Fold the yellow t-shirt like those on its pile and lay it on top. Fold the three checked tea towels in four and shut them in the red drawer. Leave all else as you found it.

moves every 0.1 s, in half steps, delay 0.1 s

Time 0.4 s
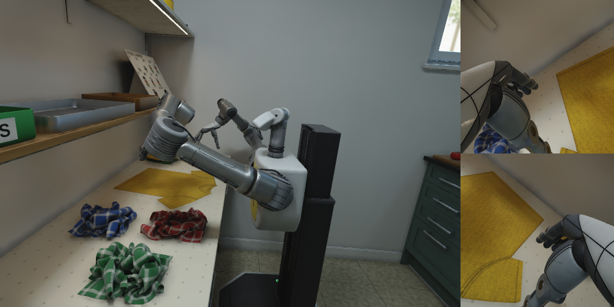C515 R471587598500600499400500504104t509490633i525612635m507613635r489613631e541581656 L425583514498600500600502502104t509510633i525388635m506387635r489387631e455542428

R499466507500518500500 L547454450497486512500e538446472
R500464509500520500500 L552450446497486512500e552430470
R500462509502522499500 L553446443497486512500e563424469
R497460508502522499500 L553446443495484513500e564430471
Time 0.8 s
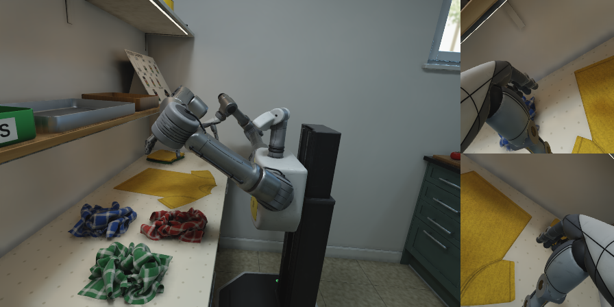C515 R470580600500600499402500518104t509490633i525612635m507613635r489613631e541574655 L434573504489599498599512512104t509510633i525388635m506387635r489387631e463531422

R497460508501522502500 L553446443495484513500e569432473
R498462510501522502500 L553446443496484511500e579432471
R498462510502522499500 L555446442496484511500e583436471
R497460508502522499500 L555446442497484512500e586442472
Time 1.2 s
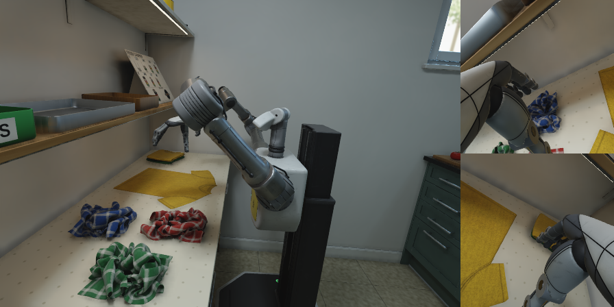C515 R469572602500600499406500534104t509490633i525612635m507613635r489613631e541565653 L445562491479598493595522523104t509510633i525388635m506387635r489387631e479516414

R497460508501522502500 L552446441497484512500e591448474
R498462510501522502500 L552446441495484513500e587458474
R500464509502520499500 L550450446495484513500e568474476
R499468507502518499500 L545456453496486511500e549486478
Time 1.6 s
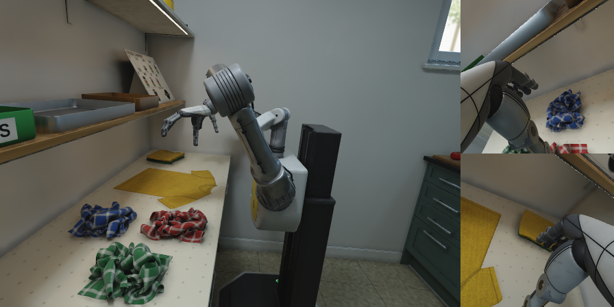C515 R468564605500600499413500549104t509490633i525612635m507613635r489613631e540556650 L456551479470595488589532533104t509510633i525388635m506387635r489387631e498505408

R498474505501514502500 L535466462497490508500
R499480503501510502500 L526474471498492505500
R501488502 L516484482
hold
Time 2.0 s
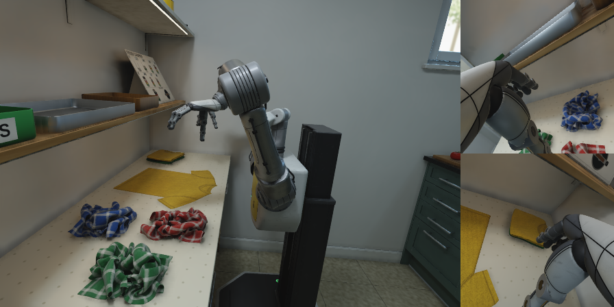C515 R468559606500600500418500557104t509490633i525612635m507613635r489613631e540550647 L462544472466593485584537538104t509510633i525388635m506387635r489387631e507503403

L504498498
hold
hold
hold
R503498497
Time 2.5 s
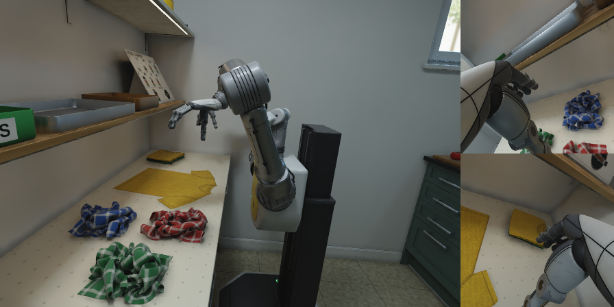C515 R468559606500600500418500557104t509490633i525612635m507613635r489613631e540550647 L463544471466593485584537539104t509510633i525388635m506387635r489387631e507503403

R505496496 L502498495
L504498494
hold
hold
hold
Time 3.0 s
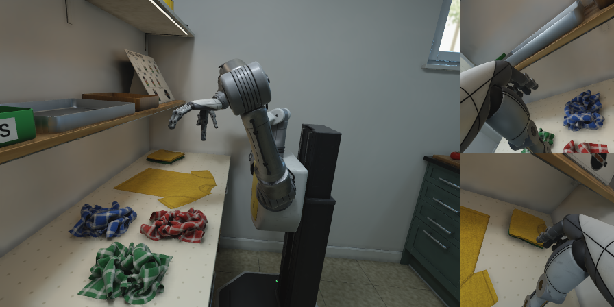C515 R468558606500600500418500557104t509490633i525612635m507613635r489613631e540550647 L463544471466593485584537538104t509510633i525388635m506387635r489387631e507503402

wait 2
R499502498
R498504501498500501500
R496506502496500502500
R495510502495498504500
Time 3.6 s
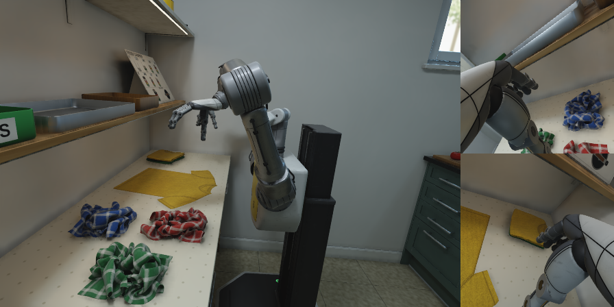C515 R467559606499600499418500557104t509490633i525612635m507613635r489613631e540550647 L463544471466593485584537539104t509510633i525388635m506387635r489387631e507503402

R490512502495496504500
R487514501495496504500
R486516498495494504500
R481520493493492503500e488526512
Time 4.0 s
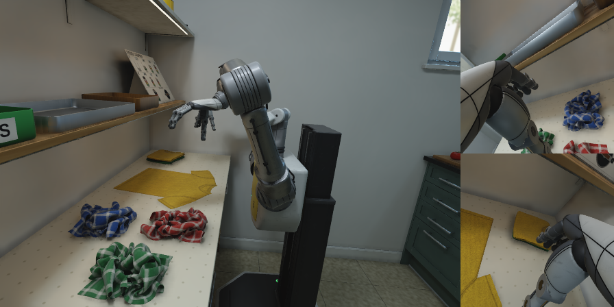C515 R464562607497600495417500555104t509490633i525612635m507613635r489613631e540554649 L463544471466593485584537538104t509510633i525388635m506387635r489387631e507503402

R478522490493492503500e480530514
R470524483492488506500e475532512
R467526476492486506500e471530509
R467524471493486503500e466526507
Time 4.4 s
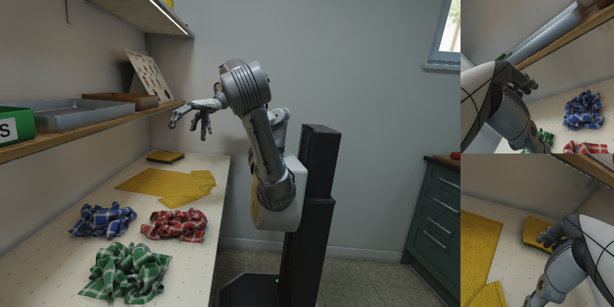C515 R459568604494599490413500549104t509490633i525612635m507613635r489613631e537559651 L463544471466593485584537538104t509510633i525388635m506387635r489387631e507503402

R466522463494484505500e459528506
R464522455494482505500e455524503
R464520446495480504500e452518500
R466518439497478503500e447510495
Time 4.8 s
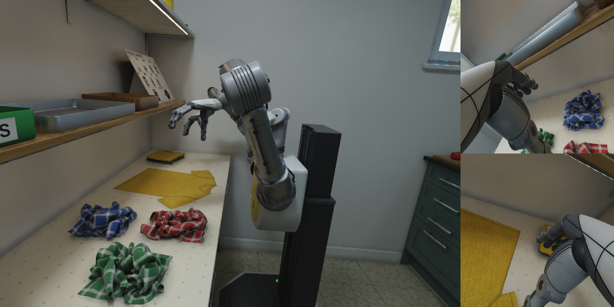C515 R451573596494599485407500537104t509490633i525612635m507613635r489613631e529564652 L463544471466593485584537538104t509510633i525388635m506387635r489387631e507503402

R468516433498476505500e448506491
R472512429500476504500e449498488
R477512425502476504500e449488484
R479510424502478505500e452482482
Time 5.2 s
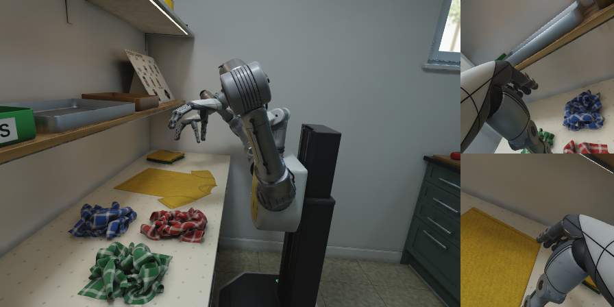C515 R444577581494599484402498520104t509490633i525612635m507613635r489613631e517565650 L463544471466593485584537539104t509510633i525388635m506387635r489387631e507503402

R484508426504478505500e456478480
R490506430506478504500e460474479
R494506433506480504500e465468476
R496504438506482504500e470468477
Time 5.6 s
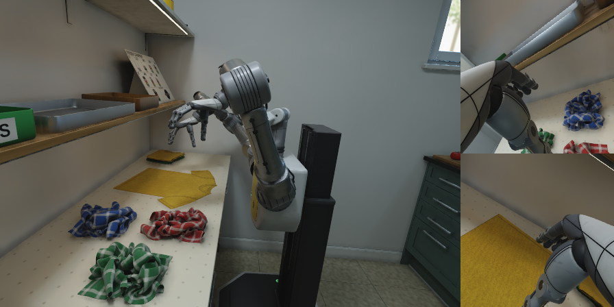C515 R440579566494599488400495503104t509490633i525612635m507613635r489613631e507560645 L463544471466593485584537539104t509510633i525388635m506387635r489387631e507503402

R499504445508482503500e474468477
R502504451508484503500e477468478
R502502457507488506500e482470480
R504502465506490504500e487472482
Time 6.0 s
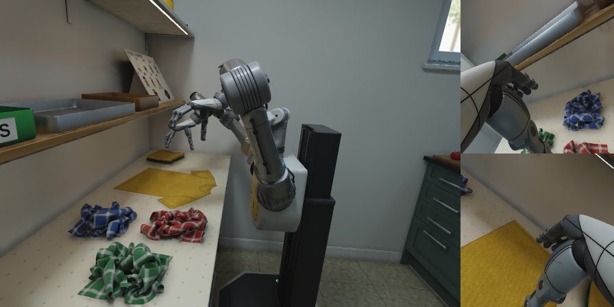C515 R440580555493600493401493491104t509490633i525612635m507613635r489613631e500552640 L463544471466593485584537539104t509510633i525388635m506387635r489387631e507503402

R505502472507490501500e488476483
R505502478505492502500e492480486
R503500483503496503500e495484489
R504500489503498501500e497490493
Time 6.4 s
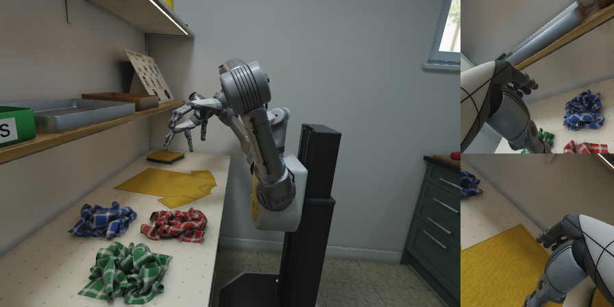C515 R440581550492600497402492484104t509490633i525612635m507613635r489613631e498547636 L463544471466593485584537539104t509510633i525388635m506387635r489387631e507503402

R502498495503498501500
R501498497 L502498499
hold
hold
hold
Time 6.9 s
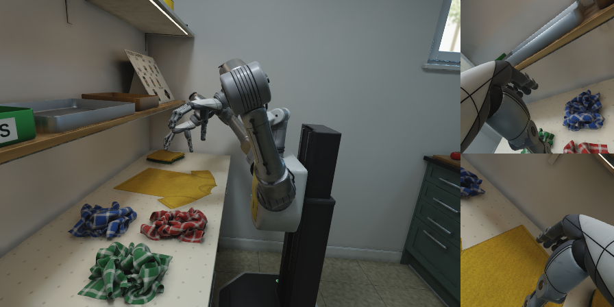C515 R440581549491600499402491483104t509490633i525612635m507613635r489613631e498545635 L463544471466593485584537539104t509510633i525388635m506387635r489387631e507503402

B499499501
B494493506
B487483514
B480473523
B474464530
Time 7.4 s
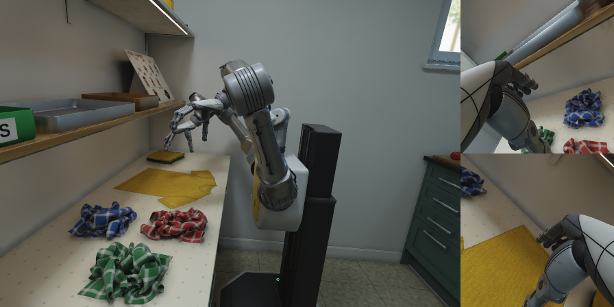C515 R441581549492600499402492481104t509490633i525612635m507613635r489613631e498545637 L465544471467593484584537540104t509510633i525388635m506387635r489387631e512503405

R504498505 B468457535
B464452539
B463449542
B463447543
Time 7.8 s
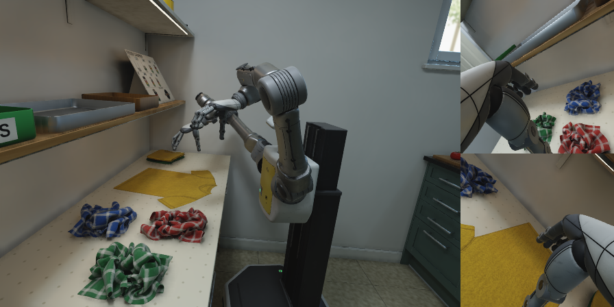C515 R451581555492600498405491471104t509490633i525612635m507613635r489613631e497545648 L482544480468593481579537549104t509510633i525388635m506387635r489387631e535503418

B464449541
B466453539
B469459534
B474466528
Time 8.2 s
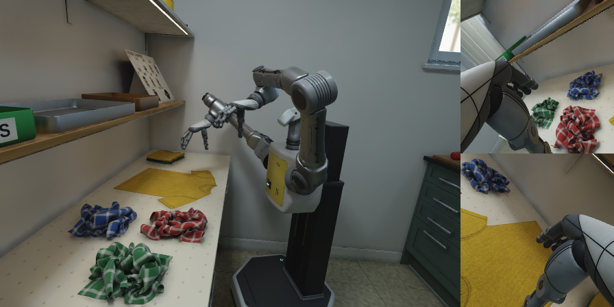C515 R460581563492600496409491460104t509490633i525612635m507613635r489613631e494545661 L501543494471593477572537558104t509510633i525388635m506387635r489387631e561503437

B481475521
B489485513
hold
hold
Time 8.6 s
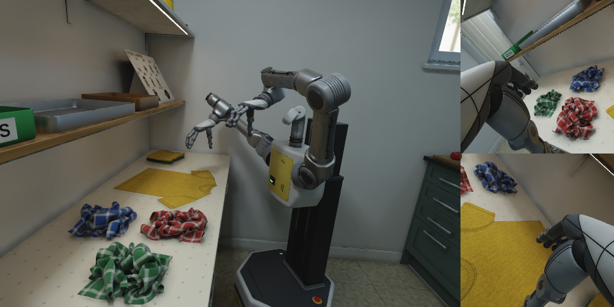C515 R464581568492600496412491454104t509490633i525612635m507613635r489613631e492545667 L510543501472593475568537563104t509510633i525388635m506387635r489387631e573503449

hold
hold
hold
hold
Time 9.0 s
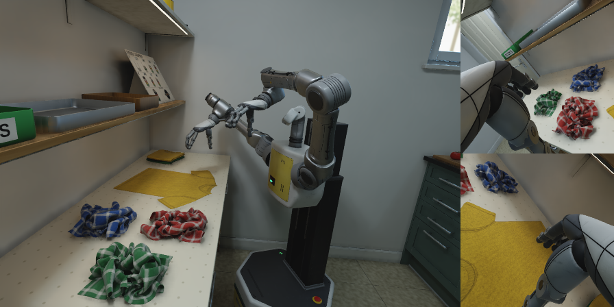C515 R464581567492600496412491454104t509490633i525612635m507613635r489613631e492545668 L510544500472593475568537563104t509510633i525388635m506387635r489387631e574503449

hold
hold
Le489506496
Le476512491
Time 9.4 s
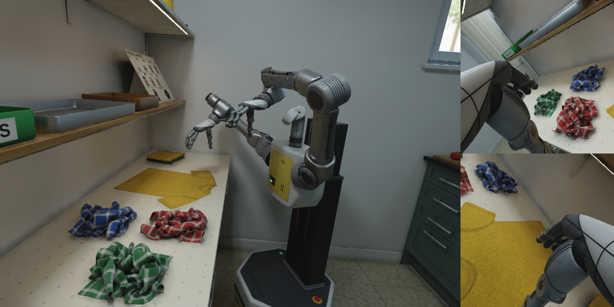C515 R464581567492600496412491454104t509490633i525612635m507613635r489613631e492545668 L510544500472593475568537563104t509510633i525388635m506387635r489387631e574503449

Le467516491
R496502502t500503501i500497501m500497500r500497500 L500504504t500497501i500503501m500503500r500504500e466512498
R485508507500502500500t501507501i500493501m500493500r500493500 L495514513502498499500t501493501i500507501m500507500r500507500
R473514512t501509500i500490500m500490500r500490500 L489526525505494496500t502490500i500510500m500510500r500510500
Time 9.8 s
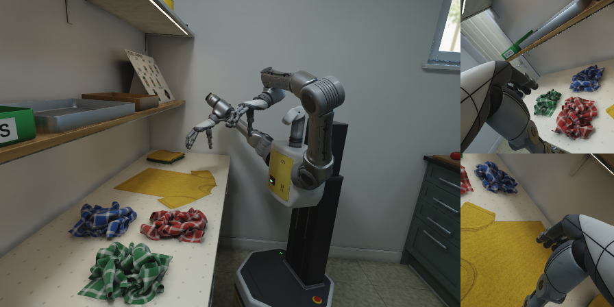C515 R464581568492600496412491454104t509490633i525612635m507612635r489612631e492546668 L510544501472593475568537563104t509509633i525388635m506388635r489388631e568505448

R461520516500504500500t502510500i500490499m500489500r500490500 L483536536506492495500t502490500i500510500m500511500r500510500
R451526518500504500500t502509500i500491499m500489500r500490500 L479542545506492495500t501491499i500509499m500511500r500510500
R447528518500504500500t502510500i500491500m500490500r500490500 L478546548506490493500t501491500i500509500m500511500r500510500
R446528520501506502500t502510500i500490500m500490500r500489500 L477548550507490492500t502490500i500510500m500510500r500511500
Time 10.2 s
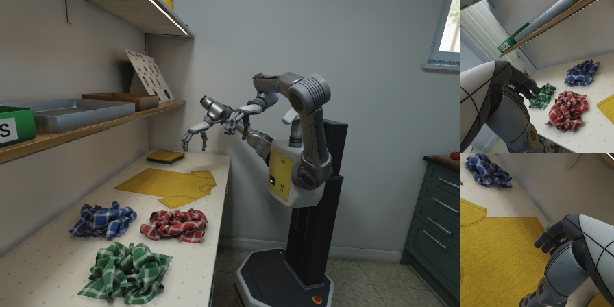C515 R455586571493600496411492456079t511503634i525598635m506599635r489600631e492549670 L506551508477595477566533568079t511497634i525401636m506401635r489401631e559505455

R446528520499506503500t502510500i500490500m500489500r500489500 L477550550508490494500t502490500i500510500m500510500r500511500
R447526518499506503500t502510500i500490500m500489500r500489500 L476548548508490494500t502489500i500511500m500511500r500511500
R446526516t502510500m500493500r500494500 L478548548508490494500t502490500i500510500m500507500r500505500e449510552
R446526516500504500500i500495500m500495500r500495500 L476550548508490494500t500492499i500505499m500502499r500505500e451512551
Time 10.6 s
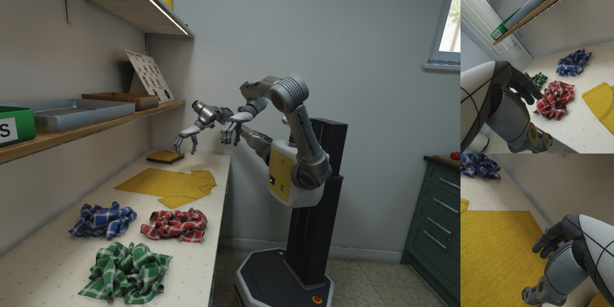C515 R443592575492600497409491459054t513515634i525586635m506585635r489585631e492553671 L500562520484597481562525574053t513484634i525415636m506415635r489415631e546505467

R446526516500506500500t500502500i500496500m500496500r500496500 L477548550508490494500t500502500i500501500m500501500r500501500
R446526516500506500500t500498500i500499500m500499500 L478548552508490494500t500501500i500501500m500503500r500504500
R447524513500504500500t500506499i500496499m500498499 L477546555509490496500i500500501m500501500
R445522514500504500500t500501500i500499500m500499500 L474546558509490496500t501485498i499508499m500503499r500502500
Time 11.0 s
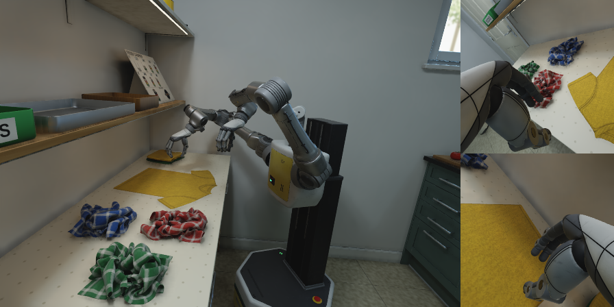C515 R430599579493600497408492463043t514521634i525580635m506579635r489580631e489557671 L495573531490598485557518580045t514480634i525420635m506419635r489419631e535509479

R443520515502504499500t500502500i500499500e486508489 L472544563507490497500t500500501i500501500m500501500
R441520516501504497500t500507499i500496500m500497500 L471544566507490497500t500500501i500501500m500500501
R440520514t500500501i500500501m501500500 L470542569508490499500t499505501i501497500m500500501
R441522516502502499500t500498500i500501500m500501500 L471542566508490499500m500501500
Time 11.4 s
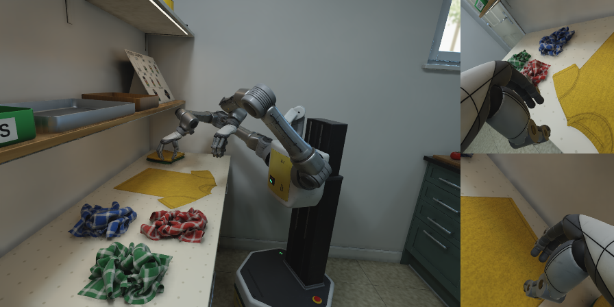C515 R417604582495600498406495465037t514525634i525578635m506578635r489579631e486559668 L488584545494599489550512586038t514476634i524423635m506421635r489421631e525515492

R443520515502504499500i500502500 L472544563508490499500
R446520511501504497500t500498500 L474544558508488499500
R449520508501504497500 L478546552508488499500
R452520506502504499500 L481548541508490499500
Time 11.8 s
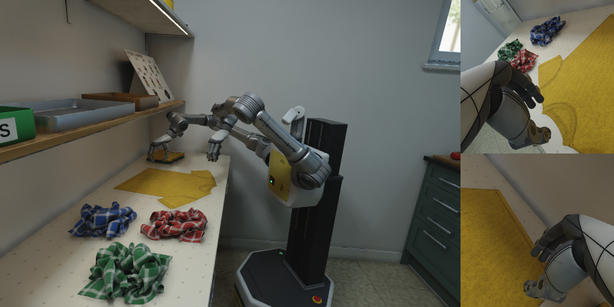C515 R404609586498600499406498467039t514523634i525578635m506579635r489579631e482563664 L482593560497600494543507590040t514477634i525421635m506421635r489421631e518523506

R456522505502502499500 L487552530508490499500e463558521
R464522503502502499500 L492556517508492499500e463558510
R470526501 L499562507505494498500
R475526498 L503562501
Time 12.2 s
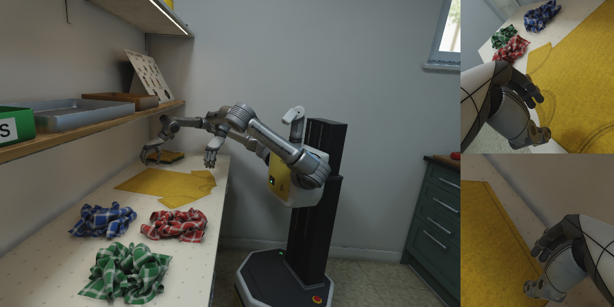C515 R394614587500600500405500469040t514523634i525578635m506579635r489579631e477566659 L478605567500600499536501593040t514477634i525421635m506421635r489421631e511534512

R480524500 L504560498
R487520500 L502552499e478542501
R493516499 L502538499e482538499
R497508499 L504522498
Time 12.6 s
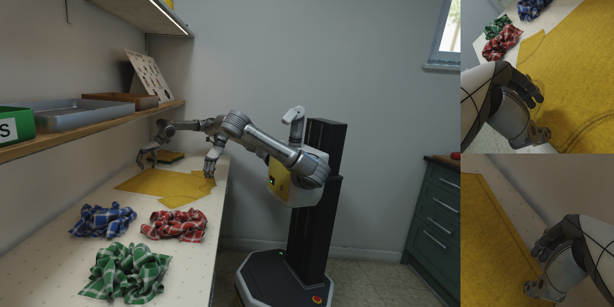C515 R389620587500600500405500469040t514523634i525578635m506579635r489579631e475569657 L478619567500600500535500594040t514477634i525421635m506421635r489421631e506542513

L504508498
hold
R502498499
hold
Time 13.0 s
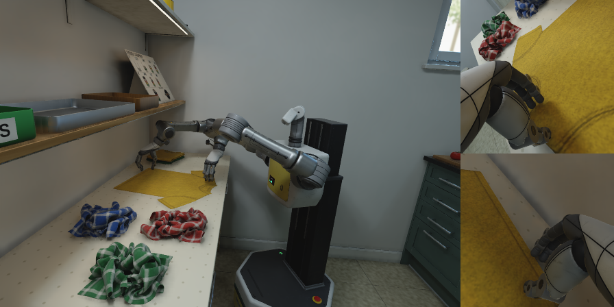C515 R389622587500600500405500469040t514523634i525578635m506579635r489579631e474570657 L478622567500600500535500594040t514477634i525421635m506421635r489421631e505545513

hold
hold
R504496498
L502498499
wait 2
R502498499
R502506499 L502506499
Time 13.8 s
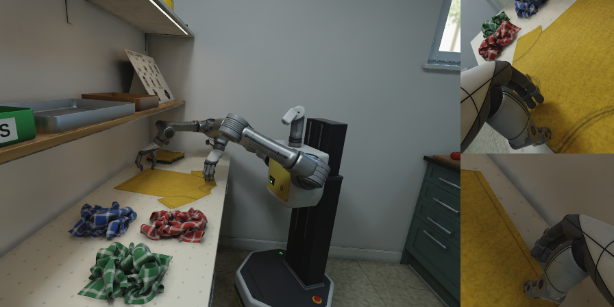C515 R388622587500600500405500469040t514523634i525578635m506579635r489579631e474570657 L478622567500600500535500594040t514477634i525421635m506421635r489421631e505545513

R504516498 L502514499
R504518498 L502516499
R502516499 L504512498
R502512499 L504508498
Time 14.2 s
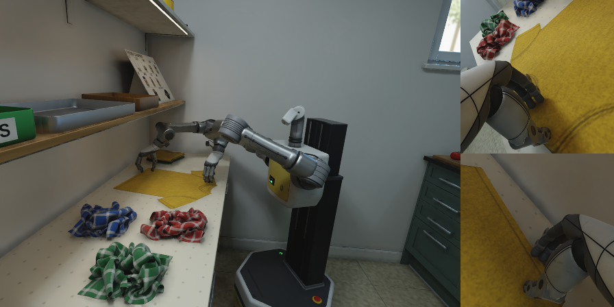C515 R388625587500600500405500469040t514523634i525578635m506579635r489579631e474571657 L478624567500600500535500594040t514477634i525421635m506421635r489421631e505546514

R504512498 L502506499
L502506499
R502510499t500501500
Li499500501
